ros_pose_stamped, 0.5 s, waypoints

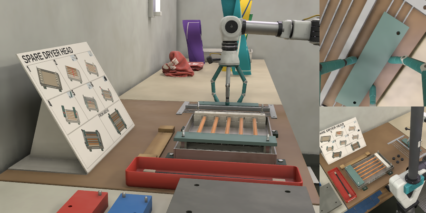R 482 -478 -10, 0 0 -100, 3 -100 0, 78, tips 0 -46 199, 39 23 199, -39 23 199. Camera 368 1149 325, 22 -95 -21, -97 -23 0
pose: {position: {x: 0.4823, y: -0.4782, z: -0.0105}, orientation: {x: -1.000, y: -0.017, z: 0.000, w: 0.002}}
gripper: {position: 0.0783}
thumb: {thumb_x: 0.0000, thumb_y: -0.0464, thumb_z: 0.1994}
index: {index_x: 0.0389, index_y: 0.0226, index_z: 0.1989}
middle: {middle_x: -0.0390, middle_y: 0.0228, middle_z: 0.1990}

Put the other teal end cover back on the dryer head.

pose: {position: {x: 0.4824, y: -0.4781, z: -0.0090}, orientation: {x: -1.000, y: -0.017, z: -0.001, w: 0.000}}
gripper: {position: 0.0522}
thumb: {thumb_x: 0.0000, thumb_y: -0.0298, thumb_z: 0.1981}
index: {index_x: 0.0271, index_y: 0.0085, index_z: 0.1980}
middle: {middle_x: -0.0273, middle_y: 0.0097, middle_z: 0.1980}
